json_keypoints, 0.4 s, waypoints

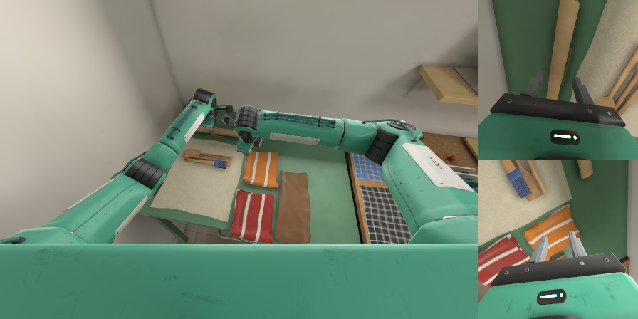R 583 -41 933, 30 -8 -95, 86 -40 31, 44. L 782 124 849, 27 -5 -96, -95 17 -27, 62. Base. Head 0 55. Camera 129 1 1504, 57 0 -82, 0 -100 0
{"right": {"points": [546.4, -30.7, 1046.5, 555.3, -27.9, 922.7, 610.1, -53.3, 942.4]}, "left": {"points": [749.6, 129.8, 964.9, 743.0, 131.3, 838.3, 820.2, 117.1, 860.4]}, "base": [0.0, 0.0, 0.000], "head": [0.000, 0.961]}

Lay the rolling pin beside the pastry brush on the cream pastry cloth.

{"right": {"points": [546.6, -30.9, 1046.3, 555.6, -28.1, 922.5, 610.3, -53.5, 942.2]}, "left": {"points": [756.0, 128.6, 963.7, 749.0, 130.1, 838.1, 821.0, 116.9, 856.6]}}
